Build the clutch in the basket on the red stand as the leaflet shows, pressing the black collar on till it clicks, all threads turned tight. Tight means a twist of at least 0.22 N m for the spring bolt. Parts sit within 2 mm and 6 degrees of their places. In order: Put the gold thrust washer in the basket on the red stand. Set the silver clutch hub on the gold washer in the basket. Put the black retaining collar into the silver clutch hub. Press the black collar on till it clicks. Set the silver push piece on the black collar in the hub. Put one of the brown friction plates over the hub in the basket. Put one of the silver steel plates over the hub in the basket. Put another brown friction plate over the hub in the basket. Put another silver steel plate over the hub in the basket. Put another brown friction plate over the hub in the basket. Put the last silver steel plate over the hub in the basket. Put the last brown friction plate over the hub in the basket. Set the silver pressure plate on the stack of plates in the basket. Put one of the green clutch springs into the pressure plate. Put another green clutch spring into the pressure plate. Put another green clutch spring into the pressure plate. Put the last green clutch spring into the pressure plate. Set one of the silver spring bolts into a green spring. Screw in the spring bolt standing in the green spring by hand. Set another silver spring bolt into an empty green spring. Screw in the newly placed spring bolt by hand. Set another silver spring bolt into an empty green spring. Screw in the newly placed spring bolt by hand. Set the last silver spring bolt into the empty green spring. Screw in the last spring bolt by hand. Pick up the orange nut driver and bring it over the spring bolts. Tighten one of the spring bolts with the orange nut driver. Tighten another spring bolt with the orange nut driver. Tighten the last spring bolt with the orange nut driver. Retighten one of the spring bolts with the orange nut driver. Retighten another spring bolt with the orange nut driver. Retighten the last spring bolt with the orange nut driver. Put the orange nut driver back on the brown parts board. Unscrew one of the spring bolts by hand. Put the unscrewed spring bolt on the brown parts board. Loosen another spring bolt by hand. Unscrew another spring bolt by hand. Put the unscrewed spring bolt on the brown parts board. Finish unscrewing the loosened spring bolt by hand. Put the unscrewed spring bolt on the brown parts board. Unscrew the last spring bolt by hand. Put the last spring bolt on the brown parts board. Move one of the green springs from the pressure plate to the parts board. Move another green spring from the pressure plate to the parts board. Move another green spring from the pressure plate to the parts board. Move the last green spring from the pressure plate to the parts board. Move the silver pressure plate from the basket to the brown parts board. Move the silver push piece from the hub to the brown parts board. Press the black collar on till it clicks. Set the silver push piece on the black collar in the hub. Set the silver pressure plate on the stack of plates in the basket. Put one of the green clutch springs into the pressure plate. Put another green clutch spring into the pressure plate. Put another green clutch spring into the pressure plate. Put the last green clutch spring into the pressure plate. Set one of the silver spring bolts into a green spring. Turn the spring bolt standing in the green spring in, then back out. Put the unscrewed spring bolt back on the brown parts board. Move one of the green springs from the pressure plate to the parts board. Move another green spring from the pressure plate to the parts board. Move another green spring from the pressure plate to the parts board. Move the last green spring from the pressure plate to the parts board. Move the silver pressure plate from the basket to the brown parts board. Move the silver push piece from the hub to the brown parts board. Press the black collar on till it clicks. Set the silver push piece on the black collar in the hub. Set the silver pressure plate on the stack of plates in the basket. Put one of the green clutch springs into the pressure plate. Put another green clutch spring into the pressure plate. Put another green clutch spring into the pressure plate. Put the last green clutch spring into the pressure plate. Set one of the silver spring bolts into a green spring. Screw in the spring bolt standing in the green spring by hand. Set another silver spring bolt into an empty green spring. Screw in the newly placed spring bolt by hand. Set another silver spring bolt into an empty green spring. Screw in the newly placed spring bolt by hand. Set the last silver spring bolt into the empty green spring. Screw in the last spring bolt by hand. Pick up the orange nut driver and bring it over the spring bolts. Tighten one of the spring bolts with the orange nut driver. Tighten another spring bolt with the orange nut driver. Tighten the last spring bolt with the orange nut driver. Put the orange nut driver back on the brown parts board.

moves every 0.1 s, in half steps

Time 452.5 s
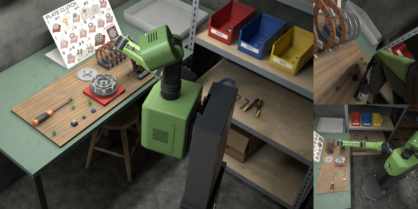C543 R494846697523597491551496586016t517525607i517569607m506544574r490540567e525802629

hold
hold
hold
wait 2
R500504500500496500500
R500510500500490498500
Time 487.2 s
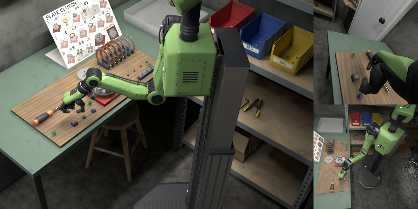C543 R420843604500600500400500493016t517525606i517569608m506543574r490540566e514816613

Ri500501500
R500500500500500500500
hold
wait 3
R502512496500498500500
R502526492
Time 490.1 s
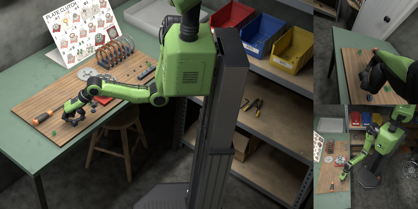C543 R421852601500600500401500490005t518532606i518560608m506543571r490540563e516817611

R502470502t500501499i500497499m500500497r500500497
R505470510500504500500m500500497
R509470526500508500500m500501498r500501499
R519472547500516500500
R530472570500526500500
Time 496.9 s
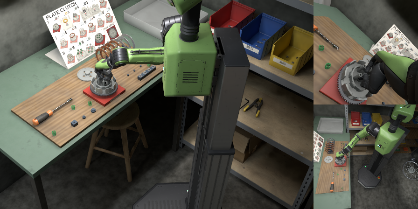C543 R451836658502600509421496561000t518536605i519555607m507544566r490541559e538801665

R500466502502506502500m500500501r500500501
R500468506506500504500
R503478514508490508500t500502499
R503488520511482509500
R503496524513476509500
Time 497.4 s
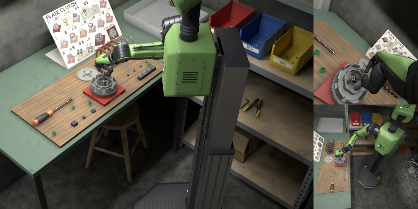C543 R451829660497599514419489558000t518536606i519555607m507544567r490541560e539795672

R501498526512474507500
R499502526512474505500
R495504526510472503500
R493508524508472504500
R491508525506472502500
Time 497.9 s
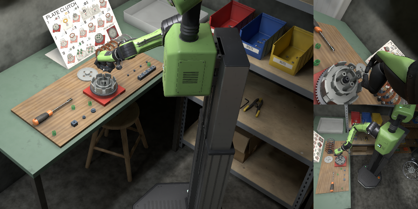C543 R450830667488597522408480535000t518536606i519555607m507544567r490541560e543778686

R489512523506472500500
R487514523506470498500
R487516523506470498500
R485518525504470498500
R487520525504472498500
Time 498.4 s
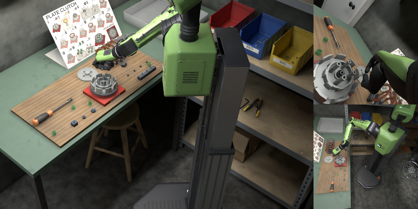C543 R447834674483596523402480509000t518536606i519555607m507544567r490541560e539762694

R489520525502472498500
R493522522502470498500
R497524518502470498500
R503524516502470500500
R505522516500470500500
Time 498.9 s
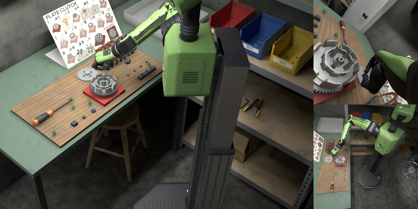C543 R445839679479596520403482483000t518536606i519555607m507544567r490541560e536757696

R509520516500470500500
R511518515502470500500
R515516515502472500500
R517514513502472500500
R519510513502470502500
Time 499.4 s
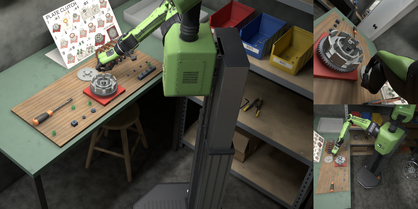C543 R448844683474595515411482458000t518536606i519555607m507544567r490541560e536754697

R519508513502470502500
R521506515502470500500
R523502513502472500500
R525502511502472500500
R527500511504470502500
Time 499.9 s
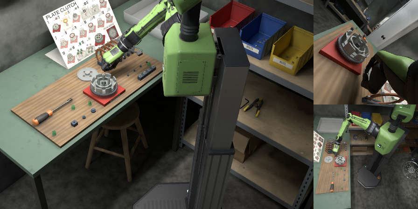C543 R454845686470595509426482436000t518536606i519555607m507544567r490541560e534751698

R527500509504470502500
R529500508504472502500
R528500506504472502500
R528498506504472502500
R522500505502482502500
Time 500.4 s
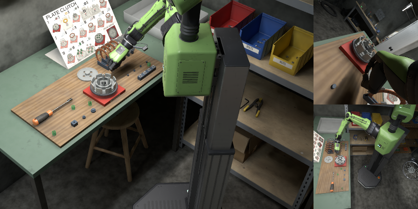C543 R461845688466594504445483418000t518536606i519555607m507544567r490541560e532748699

R516506503502494500500i499499500m500500501
R508510502502504500500
R502510500500510500500
R500510498500512500500t500503499
R500510498500512500500i500498499
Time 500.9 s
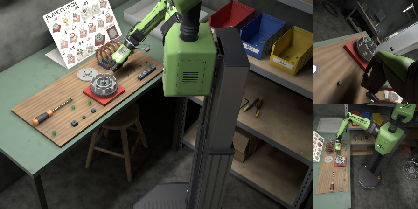C543 R463848688466594505443484419000t518536606i519555608m507544568r490541560e535749698

R500510500500512500500
R500510500500512500500
R500510500500512500500
R500508500500512500500
R498508498500512500500
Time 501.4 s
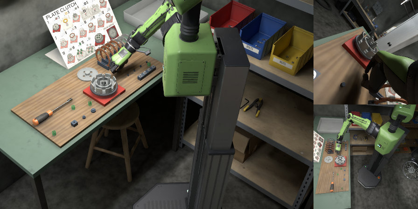C543 R463850689466594509435484426000t518536606i519555608m507544568r490541560e538752697

R500510498500512500500
R500510498502512500500
R500510500500512500500
R500508500500512500500
R500508500500510500500
